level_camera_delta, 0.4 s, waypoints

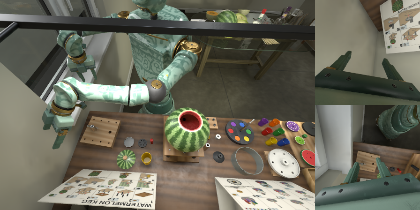R -354 536 536, -2 100 0, 95 2 30, 50. L -396 510 203, -52 71 -48, 67 -1 -74, 92. Base. Camera 877, 1 83 56, 100 -1 0

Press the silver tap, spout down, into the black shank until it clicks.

R500500500 L501500501500500500500 B507495500
